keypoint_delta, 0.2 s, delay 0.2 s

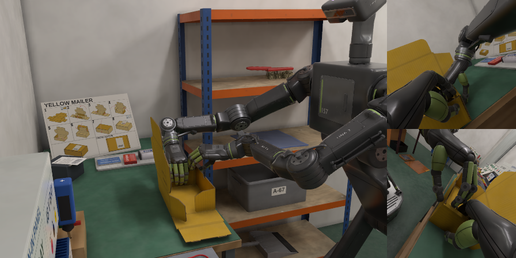R -55 532 1208, 7 99 -13, 30 -15 -94, 14, tips 15 33 124, 20 62 125, 4 62 125, -13 62 122, -28 64 109. L -1 477 1205, -56 80 23, 83 56 8, 20, tips 15 -29 124, 21 -64 126, 5 -65 126, -12 -65 121, -27 -66 110. Base. Camera 556, -1 27 96, 100 3 0

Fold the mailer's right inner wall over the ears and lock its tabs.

R495432502493503513499500489t500494500i501510499m500504500r500505500l501505500 L493509498509505497500502497t500500500i499501499m499493501r500500500l500500500 B500500500
